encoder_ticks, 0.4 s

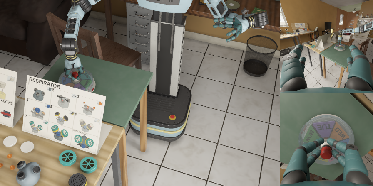R joints 46 51 -53 73 66 -82 76, 515 -384 98, 0 0 -100, 47 -88 0, 6, tips 19 -13 129, 19 9 128, -19 21 131, -19 -22 132. L joints -25 18 67 126 127 -96 33, 290 350 396, 58 -81 -7, -81 -58 -2, 112, tips 19 66 131, 19 -66 131, -19 -66 131, -19 66 131. Torso joints 763. Base. Camera 1819 370 1451, -67 -20 -71, -28 96 0
2570,2632,1441,2877,2794,1115,2917,6,19,-13,129,19,9,128,-19,21,131,-19,-22,132,1759,2249,2807,3476,3494,951,2425,112,19,66,131,19,-66,131,-19,-66,131,-19,66,131,763,0,0,2048

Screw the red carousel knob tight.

2567,2630,1448,2873,2789,1111,2975,0,19,2,122,19,-11,117,-19,-10,116,-19,12,116,1759,2249,2808,3477,3495,951,2425,112,19,66,131,19,-66,131,-19,-66,131,-19,66,131,763,0,0,2048
